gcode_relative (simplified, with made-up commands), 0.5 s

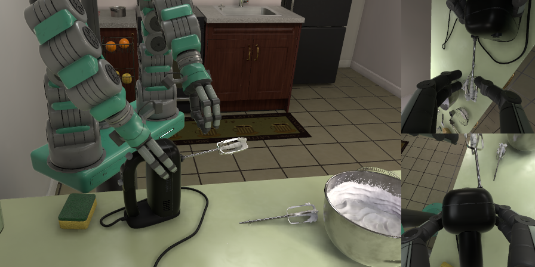R 477 -328 149, 29 46 -84, 85 -53 0, 72, tips 0 -45 145, 12 44 147, -12 45 146. L 537 -221 213, 55 -33 -77, -65 41 -64, 22, tips 0 20 146, 12 -19 147, -12 -19 146. Camera 925 -913 612, -45 76 -47, 85 52 3

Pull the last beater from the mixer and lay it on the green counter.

T1 G91 G1 X0.0 Y0.0 Z0.0 A0.0 B0.0 C0.0 S57.3
T2 G91 G1 X9.5 Y-11.3 Z-34.8
